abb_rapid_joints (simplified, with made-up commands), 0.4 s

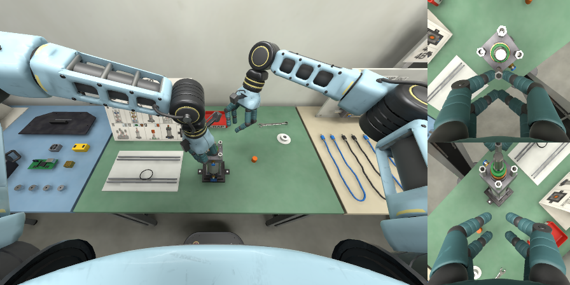R joints 93 31 -91 81 112 -89 6, 487 -82 229, -24 24 -94, 71 70 0, 22, tips 19 -19 131, 19 19 131, -19 19 131, -19 -19 131. L joints 120 26 -114 120 -75 65 -46, 370 37 215, 6 -6 -100, -68 -74 0, 7, tips 18 11 130, 19 -12 130, -19 -6 127, -19 5 127. Torso joints 781. Base. Head 0 54. Camera 127 0 621, 58 0 -81, 0 -100 0
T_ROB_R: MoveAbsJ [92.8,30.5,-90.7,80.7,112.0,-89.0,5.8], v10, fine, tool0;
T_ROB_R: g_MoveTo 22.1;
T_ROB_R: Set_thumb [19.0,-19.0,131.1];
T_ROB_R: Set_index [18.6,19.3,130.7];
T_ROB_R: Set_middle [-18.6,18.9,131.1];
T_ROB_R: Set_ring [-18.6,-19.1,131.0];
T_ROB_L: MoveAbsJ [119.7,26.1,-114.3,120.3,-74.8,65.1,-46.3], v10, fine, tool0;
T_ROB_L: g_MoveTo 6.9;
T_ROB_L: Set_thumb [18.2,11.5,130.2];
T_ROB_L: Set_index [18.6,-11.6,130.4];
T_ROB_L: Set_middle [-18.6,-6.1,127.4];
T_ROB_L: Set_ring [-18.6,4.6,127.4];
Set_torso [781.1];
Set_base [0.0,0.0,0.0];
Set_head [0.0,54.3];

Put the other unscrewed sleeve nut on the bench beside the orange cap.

T_ROB_R: MoveAbsJ [94.7,32.8,-92.7,91.4,107.7,-83.7,23.9], v150, fine, tool0;
T_ROB_R: g_MoveTo 22.5;
T_ROB_R: Set_thumb [19.0,-18.6,131.1];
T_ROB_R: Set_index [18.6,19.4,130.7];
T_ROB_R: Set_middle [-18.6,19.3,131.2];
T_ROB_R: Set_ring [-18.6,-19.1,130.4];
T_ROB_L: MoveAbsJ [122.4,41.7,-124.1,132.9,-84.0,63.4,-32.8], v200, fine, tool0;
T_ROB_L: g_MoveTo 0.0;
T_ROB_L: Set_thumb [18.3,-4.9,122.4];
T_ROB_L: Set_index [18.6,10.9,118.8];
T_ROB_L: Set_middle [-18.6,8.9,119.0];
T_ROB_L: Set_ring [-18.6,-10.8,119.1];
Set_base [0.1,-0.1,0.0];
